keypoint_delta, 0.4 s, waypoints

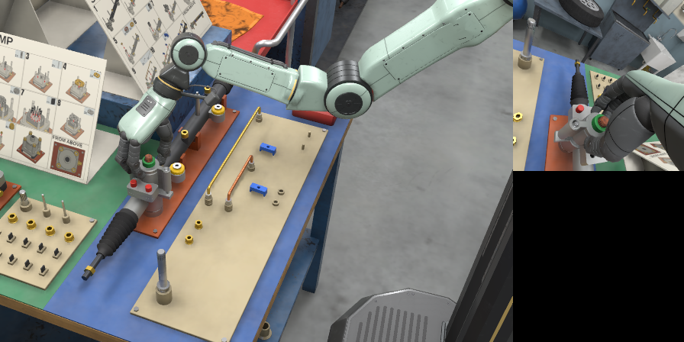R -184 984 1077, 0 100 0, -77 0 -64, 37, tips 19 26 148, 31 83 150, 7 82 150, -13 49 73. Camera 2034, 3 68 74, 100 -5 0

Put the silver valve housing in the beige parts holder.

R500430500488500491511500510t502528493i498485496m500487496r500501497
